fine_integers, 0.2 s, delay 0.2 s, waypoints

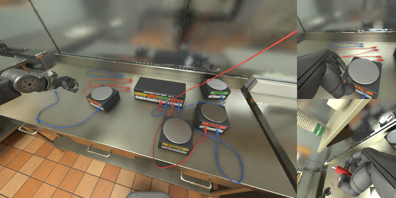R 413 -336 556, 14 99 -3, 89 -14 -44, 2, tips 16 28 90, 18 47 92, 5 38 53, -8 36 47, -19 35 43. L 561 361 209, 20 -50 -84, -94 -34 -2, 8, tips 15 -25 90, 15 -54 91, 5 -36 62, -8 -34 55, -18 -33 50. Base. Head 0 45. Camera 134 0 560, 71 0 -71, 0 -100 0
41347,-33577,55569,-14917,-7896,-9645,200,1619,2795,9041,1819,4724,9225,547,3785,5281,-808,3615,4731,-1856,3477,4286,56140,36052,20887,22442,-15882,6778,828,1478,-2453,9036,1495,-5443,9127,548,-3638,6226,-805,-3364,5543,-1759,-3302,5020,0,0,0,-9,7845

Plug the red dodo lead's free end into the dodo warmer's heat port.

41493,-35952,49337,-16021,-7338,-10011,35,1821,3894,8541,1735,3573,8516,545,3734,5354,-845,3552,4731,-1837,3479,4278,56115,36122,20874,22489,-15824,6754,835,1488,-2407,9081,1467,-5459,9129,470,-3651,6252,-806,-3365,5543,-1741,-3303,5034,-32,-68,-11,-25,7850
